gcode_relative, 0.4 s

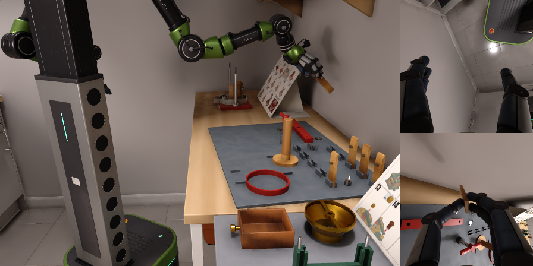R 378 -807 1120, -3 -78 -62, -62 -47 63, 3, tips 0 -12 145, 12 9 147, -12 9 147. L 191 220 970, 30 0 -95, -95 0 -30, 126, tips 0 75 145, 12 -74 147, -12 -74 147. Base. Camera -847 -1007 1339, 80 48 -36, 50 -86 -4

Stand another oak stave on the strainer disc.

T1 G91 G1 X114.0 Y50.3 Z43.6 A-11.7 B6.2 C24.4 S0.0
